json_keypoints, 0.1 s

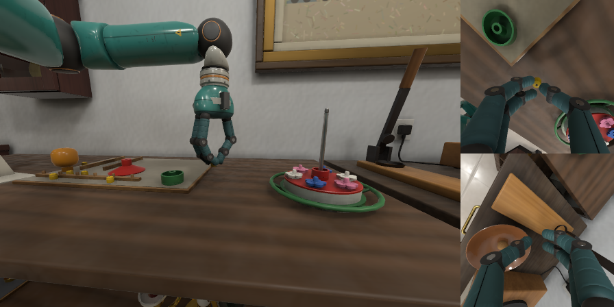R 694 -243 159, 25 31 -92, 37 85 39, 15, tips 0 -17 145, 12 16 147, -12 16 147. L 440 250 74, -2 -1 -100, 94 -35 -1, 4, tips 0 11 145, 12 -12 146, -12 -7 145. Base. Head 31 10. Camera 172 48 142, 84 51 -17, 52 -85 0
{"right": {"points": [663.7, -279.9, 269.2, 687.7, -258.0, 152.3, 700.6, -228.0, 166.0], "thumb": [0.0, -16.9, 145.5], "index": [11.5, 15.6, 147.1], "middle": [-11.5, 15.7, 146.9]}, "left": {"points": [442.2, 250.3, 193.9, 451.4, 245.5, 73.8, 428.9, 253.8, 74.1], "thumb": [0.0, 11.3, 144.8], "index": [11.5, -12.3, 146.4], "middle": [-11.5, -7.2, 145.0]}, "base": [0.0, 0.0, 0.000], "head": [0.546, 0.172]}

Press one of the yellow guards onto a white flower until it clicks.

{"right": {"points": [663.4, -280.2, 269.6, 687.4, -258.1, 152.8, 700.3, -228.2, 166.4], "thumb": [0.0, -16.7, 145.5], "index": [11.5, 15.7, 147.1], "middle": [-11.5, 15.8, 146.9]}, "left": {"points": [466.3, 197.2, 195.9, 474.5, 192.9, 75.9, 455.2, 198.2, 76.0], "thumb": [0.0, 3.3, 141.8], "index": [11.5, -3.4, 143.5], "middle": [-11.5, -4.2, 144.0]}, "base": [0.2, 0.0, 0.000], "head": [0.544, 0.172]}
